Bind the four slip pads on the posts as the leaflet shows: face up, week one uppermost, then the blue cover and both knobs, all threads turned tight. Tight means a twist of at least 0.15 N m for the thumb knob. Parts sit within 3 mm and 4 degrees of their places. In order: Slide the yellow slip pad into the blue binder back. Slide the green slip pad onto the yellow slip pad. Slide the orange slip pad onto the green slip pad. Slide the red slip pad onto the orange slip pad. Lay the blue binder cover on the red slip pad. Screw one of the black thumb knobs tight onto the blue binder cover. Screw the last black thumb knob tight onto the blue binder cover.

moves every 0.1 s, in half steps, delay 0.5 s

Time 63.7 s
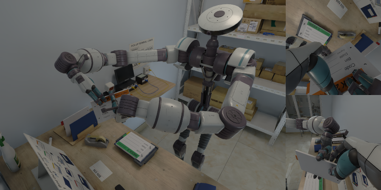C532 R448625443548587512541490409019t522538653i534578655m509578655e460610553 L462641450458507590484401500119t523525645i530361648m506362650e595628401

R461518554504552501500 L521536513493468462500
R461536560504556501500 L523542514490464456500
R462542558504558501500 L524546510488462455500
R464544554506558500500t500504500i500496500m500496500 L523544508490464453500
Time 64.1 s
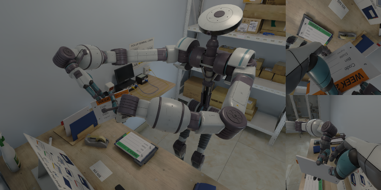C532 R444617444548587508532491406019t522538653i534578655m509578655e460607556 L463643450453510588478402500119t523525645i530361648m506362650e596627400

R464544551506558500500t500506499i499496499m500497499e517500614 L523546508490464453500
R464546551504558501500t500501500i500497500m500499500 L521546510490464453500
R464544554504558501500t500502499i500497499m500499499 L520546511488462455500
R465542555506558503500t501509497i499494498m500495498 L518544510488462455500
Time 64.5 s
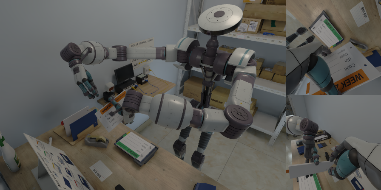C532 R435624457547588491488496401019t522538653i534578655m509578655e459609581 L468654452437535570447415495119t522525645i531361648m507362650e599621397

R465542555506558503500t500499500i500499500m501500500 L518546510491464455500
R465544553506558503500t500503500i500499500m500499500 L517546508491464455500
R466546551506558503500t500507498i499497499m500497499 L516548510490462453500
R466544551506558503500t501511497i499495498m499495498 L514548508490462453500
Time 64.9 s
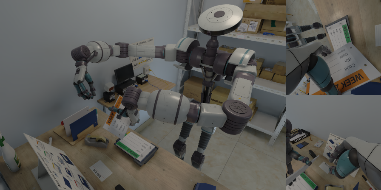C532 R428632465541588477453500412012t522542653i534573655m509575654e462609603 L472664452436557551427433483119t522525645i531361648m507362650e595615399

R466542551507558501500t499494502i501504501m500502501 L513548510490462453500t499494502i499516506
R466544551507558501500t499490503i501506502 L513548510488462455500
R465544550509558503500e507498515 L514548508490464456500
R466544548509558503500e503498506 L513550507491464455500
